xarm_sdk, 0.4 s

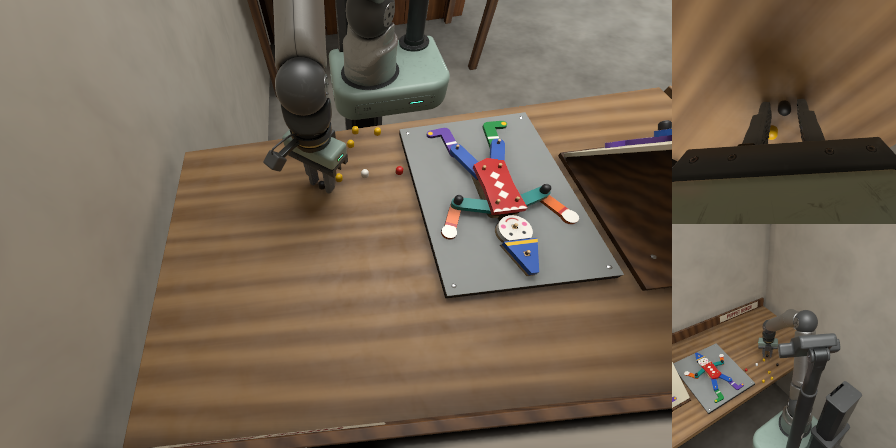R 450 -163 15, 0 0 -100, -65 -76 0, 30. Camera 853 -127 517, -51 -3 -86, 10 99 -9
arm.set_servo_cartesian([449.7, -163.0, 14.7, 179.9, 0.0, -40.4])
arm.set_gripper_position(235)

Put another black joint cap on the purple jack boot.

arm.set_servo_cartesian([449.6, -163.0, 18.2, 179.9, -0.1, -40.4])
arm.set_gripper_position(0)
